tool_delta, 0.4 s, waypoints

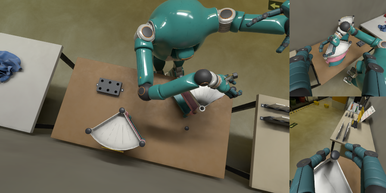R 439 783 217, 85 52 -5, 10 -24 -97, 38, tips 0 -29 146, 12 26 146, -12 26 147. L 459 570 363, -60 58 -55, -67 0 74, 126, tips 0 75 145, 12 -74 147, -12 -74 147. Base. Camera 1208, -1 98 22, 100 1 0

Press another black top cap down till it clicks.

R482487513500500500498t500501500i500500500m500501500 L500499501500500500500 B500500500
